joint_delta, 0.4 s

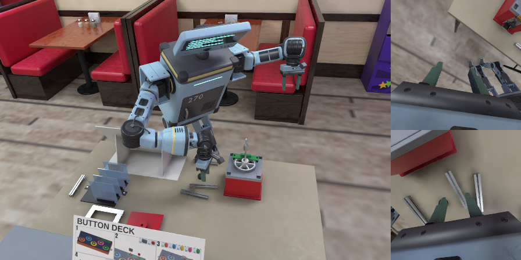R joints 103 47 -94 112 77 -81 27, 452 -211 83, 0 0 -100, 63 -78 0, 43. L joints 112 81 -58 126 104 -105 22, 378 370 344, 15 -8 -99, -42 -91 0, 62. Torso joints 415. Base. Camera 1315 -723 1074, -71 39 -58, 51 86 -5

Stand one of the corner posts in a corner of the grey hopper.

R468510476488465541351500 B500500500
